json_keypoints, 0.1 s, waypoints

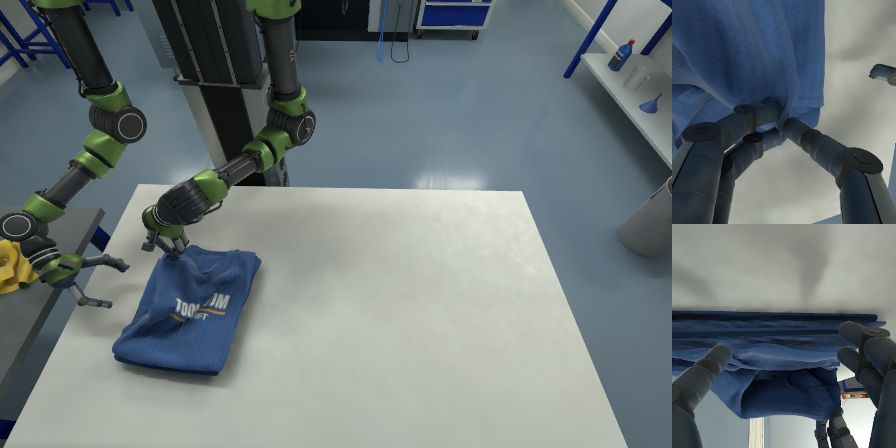R 461 -206 877, -7 67 -74, -99 -12 -2, 90, tips 0 -54 146, 12 53 147, -12 53 147. L 375 -57 943, 10 -23 -97, -13 -97 22, 0, tips 0 8 143, 12 -11 146, -12 -6 146. Base. Camera 766 426 1677, -58 -6 -81, -11 99 0
{"right": {"points": [469.6, -286.2, 965.8, 515.6, -199.3, 877.9, 407.0, -212.9, 875.8], "thumb": [0.0, -53.7, 145.7], "index": [11.5, 52.9, 146.9], "middle": [-11.5, 53.0, 147.0]}, "left": {"points": [362.9, -28.8, 1058.7, 373.5, -66.3, 944.8, 376.1, -46.9, 940.4], "thumb": [0.0, 7.5, 143.4], "index": [11.5, -11.1, 145.5], "middle": [-11.5, -5.7, 146.0]}, "base": [0.0, 0.0, 0.000]}

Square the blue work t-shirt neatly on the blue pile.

{"right": {"points": [470.1, -286.4, 966.3, 515.8, -199.0, 878.6, 406.7, -213.0, 876.7], "thumb": [0.0, -54.0, 145.7], "index": [11.5, 53.3, 146.9], "middle": [-11.5, 53.4, 147.0]}, "left": {"points": [348.2, -56.2, 1055.2, 356.0, -86.8, 939.0, 357.9, -67.2, 935.7], "thumb": [0.0, -7.0, 136.6], "index": [11.5, 0.0, 141.0], "middle": [-11.5, 7.1, 139.8]}, "base": [-0.4, 0.1, 0.000]}
